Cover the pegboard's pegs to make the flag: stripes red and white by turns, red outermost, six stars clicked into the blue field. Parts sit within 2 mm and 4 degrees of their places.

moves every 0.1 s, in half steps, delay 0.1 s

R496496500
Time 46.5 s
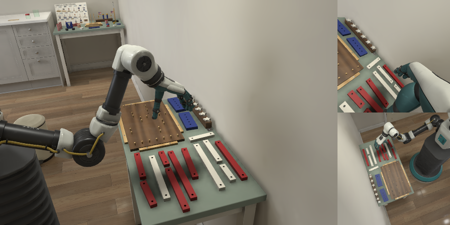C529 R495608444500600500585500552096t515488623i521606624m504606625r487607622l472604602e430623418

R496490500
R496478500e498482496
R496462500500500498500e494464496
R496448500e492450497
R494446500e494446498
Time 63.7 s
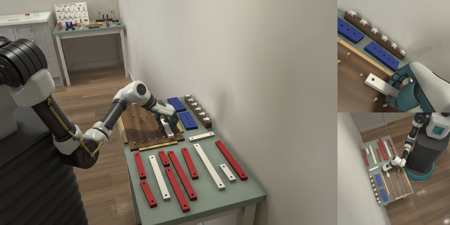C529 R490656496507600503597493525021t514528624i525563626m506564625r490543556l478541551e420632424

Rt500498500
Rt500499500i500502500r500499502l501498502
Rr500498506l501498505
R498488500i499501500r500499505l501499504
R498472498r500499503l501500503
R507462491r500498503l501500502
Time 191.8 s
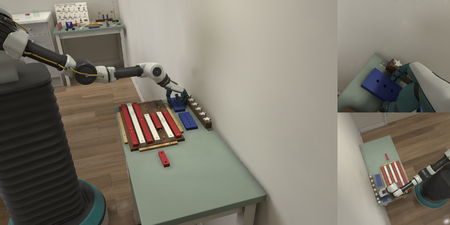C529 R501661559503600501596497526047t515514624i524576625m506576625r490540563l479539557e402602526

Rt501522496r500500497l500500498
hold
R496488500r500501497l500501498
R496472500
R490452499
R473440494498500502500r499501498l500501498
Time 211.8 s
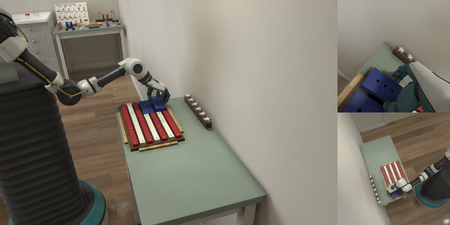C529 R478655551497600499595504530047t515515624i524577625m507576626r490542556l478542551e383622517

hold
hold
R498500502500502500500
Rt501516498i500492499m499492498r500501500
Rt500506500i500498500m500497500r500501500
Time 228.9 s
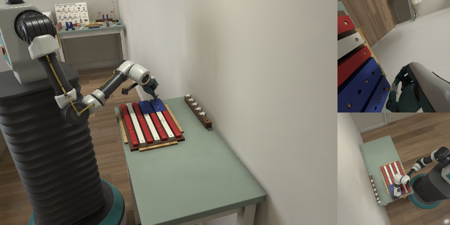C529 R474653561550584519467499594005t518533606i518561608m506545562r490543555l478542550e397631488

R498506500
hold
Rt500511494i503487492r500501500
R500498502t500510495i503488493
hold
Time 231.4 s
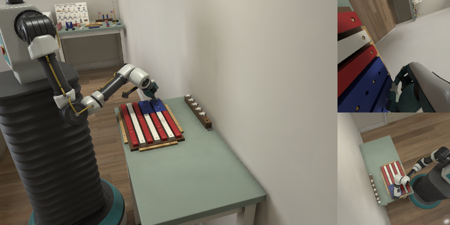C529 R474657561550584519467499594007t518532606i518562608m506545562r490543556l478542550e396632489

Rt500497501
Rt500498500
R498494502i500501500m500499503r500499502l500499501
R498480502i500501500m500499506r501496504l501498505
R502466498r500499505l500499504
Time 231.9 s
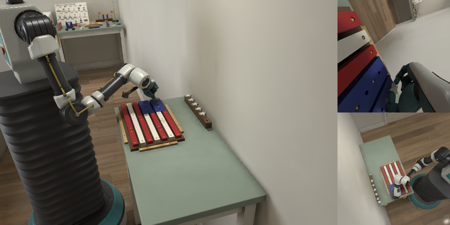C529 R474656561550584519467499594011t518529606i518564607m506545564r490543557l478541551e396632489

R523470482500500498500m500500506r500499503l501498504
R549478464500502498500m500500506r500501505l500499504
R572490446500502498500l501499504
R583496435502502496500m500500503
R587498433m500500502r500500502
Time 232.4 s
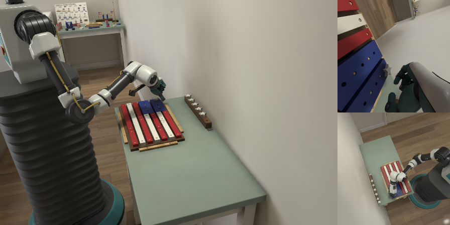C529 R484651554552584518468499595011t518529606i518565607m506544572r490541563l478539558e406626479

R587496435500502498500l500500501
R587496435500504496500r500499501
R587496435r500499501
R587496433500502496500
R585496435500502496500
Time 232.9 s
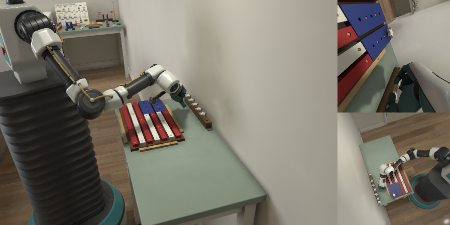C529 R511651534554582518470499595011t518529606i518565608m506544574r490540566l478539559e422613469

R576498440500504496500
R562498451
R547500462
R532504475
R513504489
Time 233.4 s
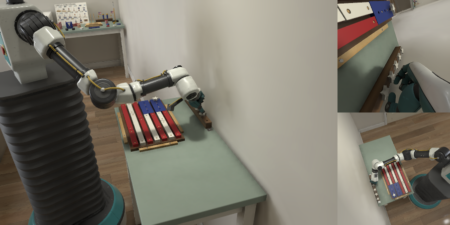C529 R529652521556581517472500596011t518529606i518565608m506544574r490540566l478539559e433605474

hold
hold
hold
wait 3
R496494500
hold
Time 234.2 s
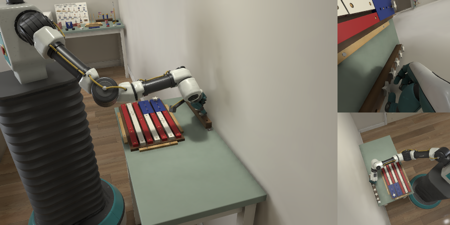C529 R531653520556581516472500596011t518529606i518565608m506544574r490540566l478539559e435604476

hold
hold
R496504500500508498500
R494510502502514498500
R494516502502510500500
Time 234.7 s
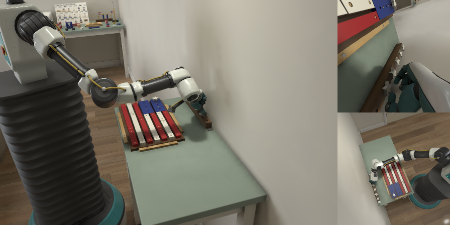C529 R530654520557581514476500597011t518529606i518565608m506544574r490540566l478539559e434604475

R496514502500504500500
R496512502
R496510502
R498504500
Ri499501500
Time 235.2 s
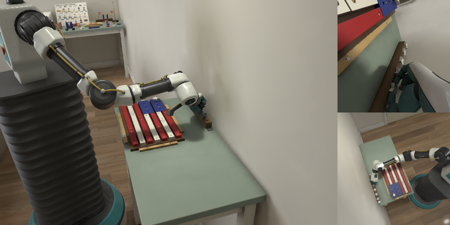C529 R530657520558581513479500598011t518529606i518565607m506544574r490540566l478539559e432607476

Ri499501501
Rt499505501i500496501
hold
Rt500504500i501495500
Rt500498500
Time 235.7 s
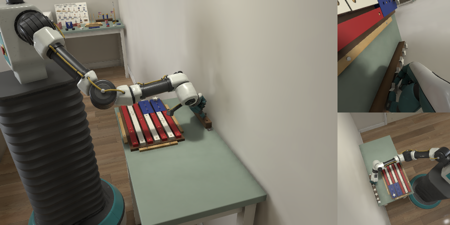C529 R530658520558581513479499598007t517531607i518563609m506544574r490540566l478539559e433606476

Rt501509495i502490494m500500498r500500499l500500499
Rt503519489i504481488m500500497r500500497l501500497
Rt503524486i504479486m500500497
Rt503519490i504483490m500500497r500500497
Rt502514493i503487493m500500497r500500497l501501497
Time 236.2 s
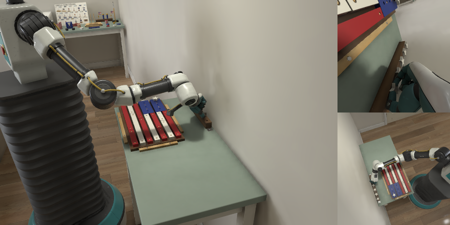C529 R530658520558581513479499598005t518533606i518561607m507544571r490540563l479539557e433607476

Rt501511494i502489494m500500497
Rm500500497r500500497
R496496500t502515491i502485491m500500497r500500497l500500498
R498484500t501511494i502489494m500500497l500500498
R498474502m500500497r499501497l500500498
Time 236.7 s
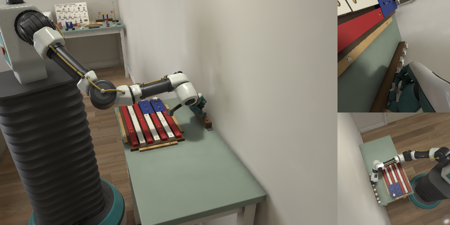C529 R530658520557581513479500598005t518533606i518561607m507544567r491540559l479540553e432607476

R498466502m500500497l500501498
R496464502
R492462505m500501498r500501499l500501499
R485464509
R463470519500498502500
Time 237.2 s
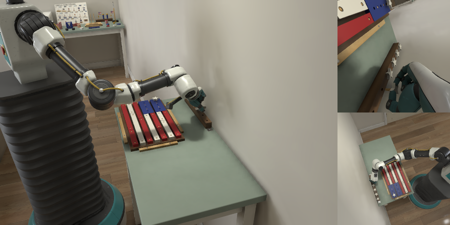C529 R530650520558581513479500598005t518533606i518561607m507544563r490541557l479541551e432605472

R440480531r500502499l500501500
R419488542500496504500
R405494549500494504500
R402496552500496504500t501512494i503487493
R400498554500496504500
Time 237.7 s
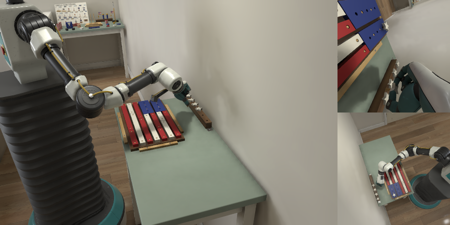C529 R510646530555582514476499597005t518533606i518561607m507545562r490543556l478542551e424607462

R400498556500496504500t501510495i502489494
R402498556500496504500
R402498554500496506500
R404498553498496506500
R404498553498496504500
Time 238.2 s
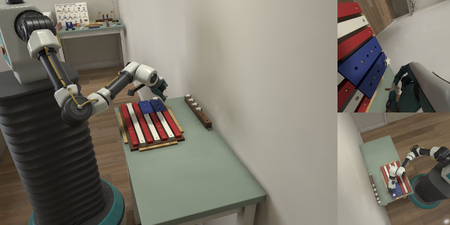C529 R483646544551584516473498596005t518533606i519561608m507545562r490543556l478542551e411615461

R404498553500494504500
R415504547500496504500
R431510539498496504500
R454522528
R475530516
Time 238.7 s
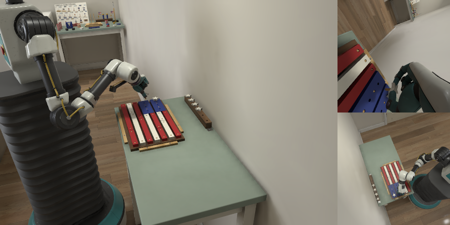C529 R461648556548586518469498595005t518533606i519561608m507545562r490543556l478542551e391630478

R490524505
R498506502
R500498502
hold
hold
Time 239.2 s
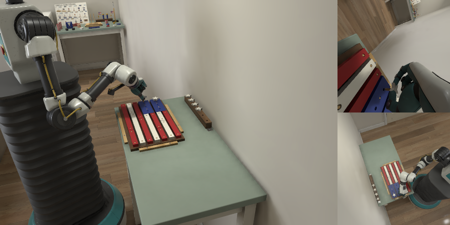C529 R459652557548586517469498595005t518533606i519561607m507545562r490543556l478542551e386632482

hold
R500498502
hold
R500498502
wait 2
R500500502502502498500
R500504502502504494500
R500504502502504496500
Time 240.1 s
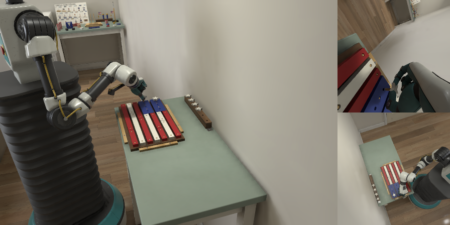C529 R460652557548586518469498595005t518533606i519561607m507545562r490543556l478542551e385632482

R498504502
R498506502
R498506502
hold
R500500502
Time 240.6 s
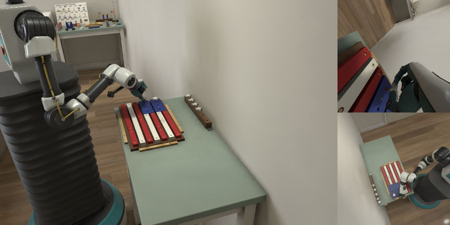C529 R460654557550585518471497596005t518533606i519561607m507545562r490543556l478542551e383633483

hold
hold
R498512502
R498524502
R498520502
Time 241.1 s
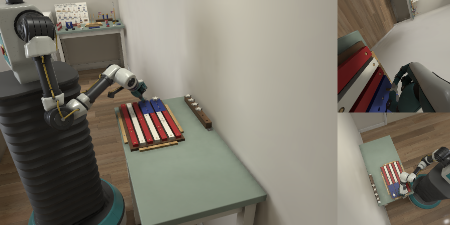C529 R460655557550585518471497596005t518533606i519561607m507545562r490543556l478542551e383633483

Rt502513493i502486492
Rt502516492i502483490
Rt503519490i502481488
Rt503520489i501480487
R500498502t503517491i501483489
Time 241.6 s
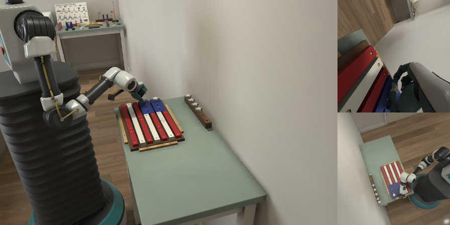C529 R460658557550585518471497596005t517533606i521561607m507545562r490543556l478542551e382633483

R502496504t503513493i502486492
R502494504t503511495i502489494
Rt502506497i500492496l500500499
Rt501501499i497496498m500500499r499501499
Ri499497498
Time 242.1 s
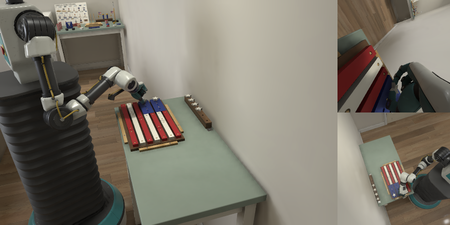C529 R460657557550585517471497596005t519533606i520561607m507545562r490543556l478542551e382633483

Rt500500499i500498499m500500501r500500501l500500501
R500498502500498500500t499500500m500500502r500499502l501499502
Rm500499503
R498498502500498498500r500499502l501499502
Ri500498500
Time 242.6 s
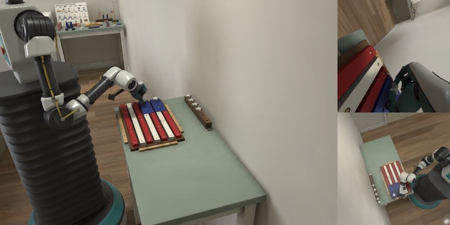C529 R460657557550585518470497595006t519532606i518562607m507545564r490543557l478541552e383633483

Ri500499500m500501499r500500499l500501500
Rt501499500i500501500l500501499
Rt501497500i500503500
hold
Rt500498500
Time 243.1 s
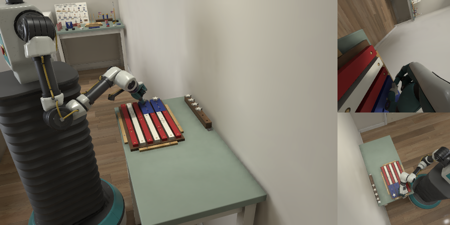C529 R460657557550585518470497595008t519531606i518563608m507545564r490543557l478542552e382633483

Rt499499500m500499503r500499502l500499502
R500494502i500501500m500499505r500497503
R500490502500500504500t499500500m500500506r500498506l501498506
R502484502503500514500t499500500m500500506r500499504
R504480502504500526500m500500505r500500503l500500503
R504476500506500532500m500499504r500500502l500500502
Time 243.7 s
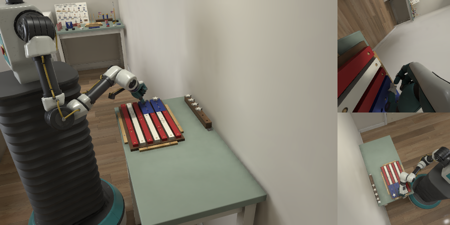C529 R460656557548586519470496595011t518528606i518566608m507544569r490540561l478540556e385632481

R504472500507500534500r500500502
R504472500507500534500r500500502l501499502
R504472502507500534500r500500502
R504472502507500534500r500500502
R504474502507500534500
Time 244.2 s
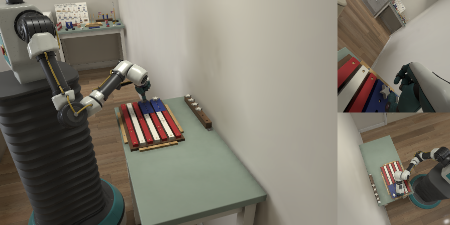C529 R460650557518595524474481595011t518529606i518566608m507543574r490540565l479539559e403625472

R504476500507500534500
R504478500506500532500
R504482500506500528500
R502488498506500522500
R500494498503500512500
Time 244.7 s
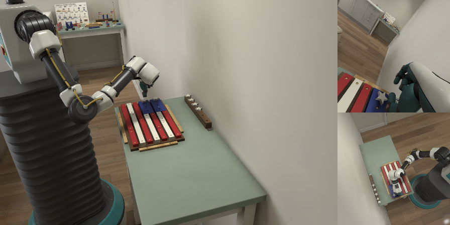C529 R460644557490595529481469593011t518529606i518566608m507543574r490540566l479539560e414618469

hold
hold
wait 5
Rt503501501i499503502m500500502
Rt523513503i499517509m499499515r500500505l500500501
Rt542531496i501551506m497528545r498509535l500500514
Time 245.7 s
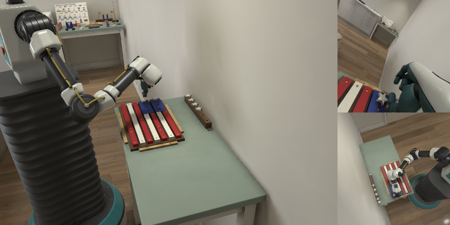C529 R460644556485594531483467593011t518529606i518566608m507543574r490540566l479539560e415617469

Rt544548483i504567491m497581544r494552554l492521540
Rt525556470i507553484m499602516r492596531l482563538
Rt498549469i508526485m501579488r493595497l481579514
Rt489530480i506509492m501535482r498558477l485560490
Rt490512492i502500500m500508494l495524486
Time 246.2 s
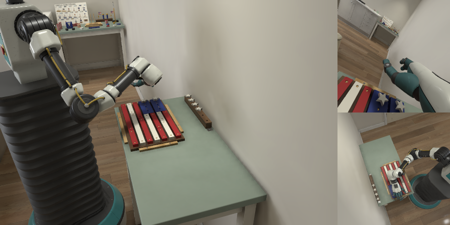C529 R460644556485594531483467593033t568590583i523637603m504639615r482625614l463593605e415617469

Rt497495505i495478517m499479512r501496503
Rt494479512i491447528m499431514r503451521l502481510
Rt484464512i492421521m501403481r506409502l513440507
Rt471455502i498429507m503422455r507410464l518427482
Rt472462494i500459498m502464454r505446451l514444459
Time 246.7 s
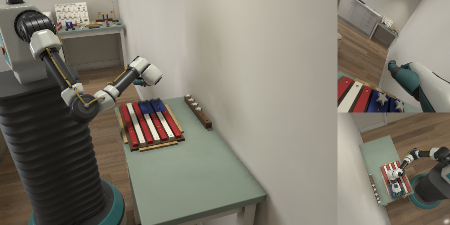C529 R460644556485594531483467593000t551584587i516592627m504580621r485594620l463594602e415617469

Rt480476494i501486497l510478462
Rt490492496i500498500m500499492
Rt496498498i500498500r500499494
R498510500t498497499i500497499r500500495l500500498
R500530496t499498499i500497499
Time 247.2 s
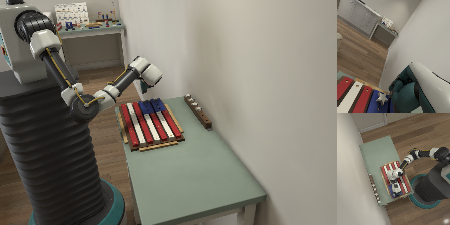C529 R460644556485594531483467593000t522547581i517552626m506544574r490540570l478538561e415617469

R500538496t499498499
R500530498i500499500
R498520502
R498514502
R498514500
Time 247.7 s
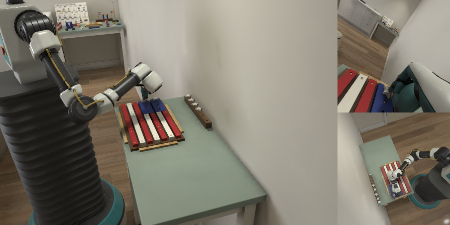C529 R461652556485594531483467593000t521544580i517548625m506543574r490540566l478538560e412619470

R500518498
R500522498
R500526498
R500520502i500498499
hold
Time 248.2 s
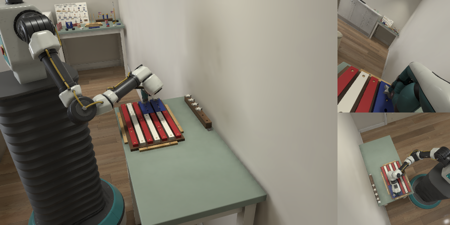C529 R461654556485594532483466592000t521544580i517548625m506543574r490540566l478538560e412620471

R500520500i500499500
hold
hold
R500496498i500501500
R502474500
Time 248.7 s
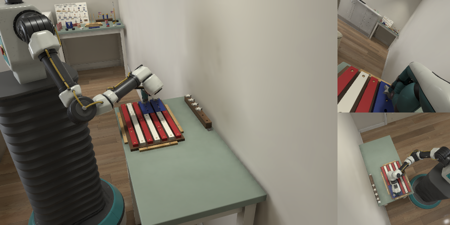C529 R461654556485594532483466592000t521544580i517548625m506543574r490540566l478538560e412620472

R515464509
R531472514i500502501
R545486517i500502501
R554492518
R547498516
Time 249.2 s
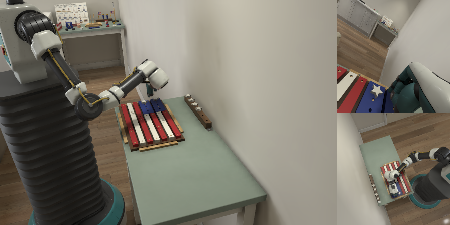C529 R469649558485594531483467593000t521544580i518547624m506543574r490540566l478538560e417619476

R535502511
R516508505
R504512502
R498514500
R498514500
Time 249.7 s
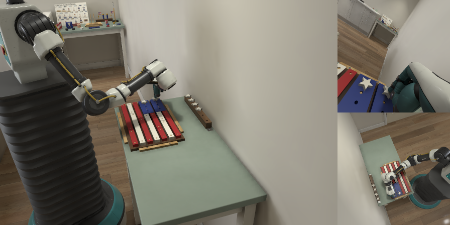C529 R475651560485594531483467593000t521544580i518548625m506543574r490540566l478538560e421619484

R498516500
R498522498i499500500
R498528498i499499500
R498532498
R498532498
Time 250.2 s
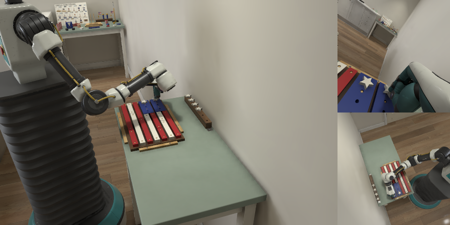C529 R475652560485594532482466592000t521544580i517549625m506543574r490540566l478538560e421619484

Ri500498499
hold
Ri500497499
R498522502i499500500
Ri499500500
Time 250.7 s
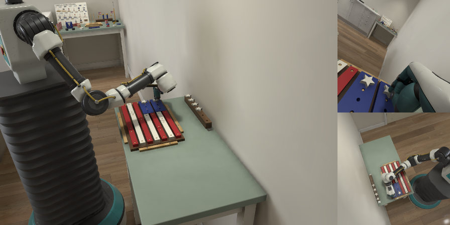C529 R475654560485593532482466592000t521544580i517548624m506543574r490540566l478538560e421620485

R498526498i500498499
R498532498
Ri500497499
hold
Ri500496499
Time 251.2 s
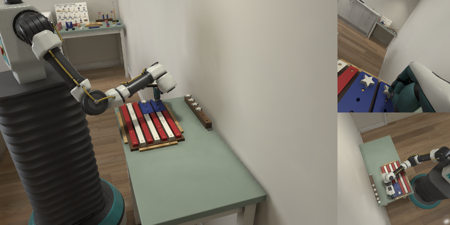C529 R475654560485593532482465592000t521544580i517547624m506543574r490540566l478538560e421620485

Ri500499500
R498526498
R498500500i499500500
R498474502i500499500
R498462504
R496462502i500501500
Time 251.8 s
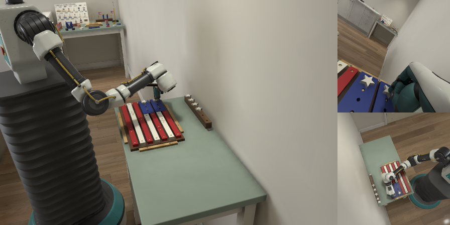C529 R475652560485594531483467593000t521544580i517547624m506543574r490540566l478538560e421619484

R494468500
R496472500
R498482500
hold
hold
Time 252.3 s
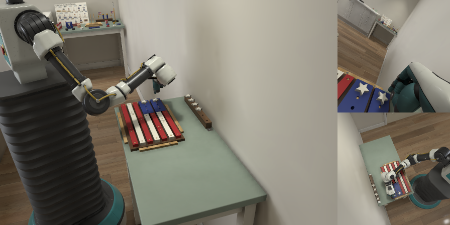C529 R475645560485594530483467593000t521544580i517548624m506543574r490540566l478538560e422618482

hold
Rt500500502i500503501
Rt499498518i498517504
Rt496481539i497537504
Rt495458541i498549499l501501500
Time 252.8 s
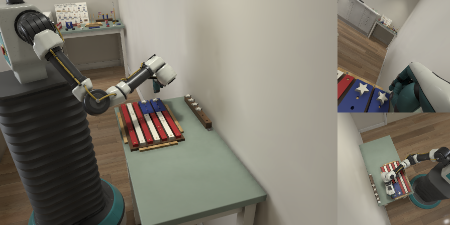C529 R475645560485594531483467593000t521544584i517553626m506543574r490540566l478538560e423618482

Rt495448525i500541495
hold
Rt499481499
Rt500492498i500506498
hold
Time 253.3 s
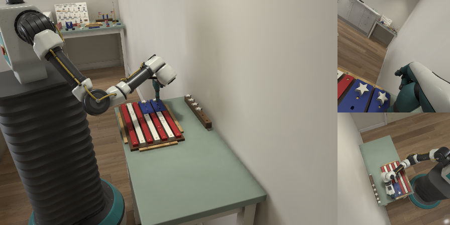C529 R475645560485594531483467593067t515490624i515601625m506543574r490540566l478539560e423618482

hold
hold
hold
hold
R506496496500500496500t500508502i500496501
R517496491497500490500t500516501i500488501
